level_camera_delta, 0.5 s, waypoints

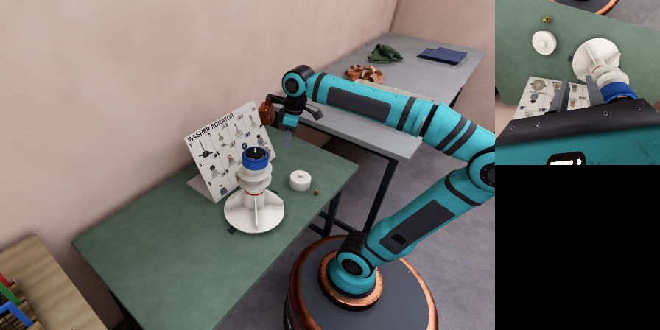R 141 610 879, -7 100 1, -27 -1 -96, 32. Base. Camera 921, 0 64 77, 100 0 0

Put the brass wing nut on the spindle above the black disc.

R594618531500405505500 B500500500
